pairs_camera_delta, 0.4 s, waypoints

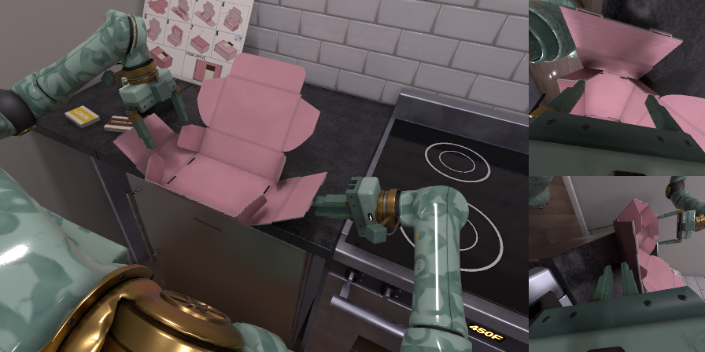R 112 61 657, -82 3 57, -36 -79 -49, 16. L -222 -108 747, 21 77 60, 45 -62 64, 107. Base. Camera 548, 3 -73 -68

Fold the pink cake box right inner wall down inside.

R: position x=+0 y=+1 z=+0 | L: position x=-1 y=+1 z=+3 rotation rx=-1.6 ry=-0.6 rz=+0.5 | base forward=+0 left=+0 turn_left=+0.0
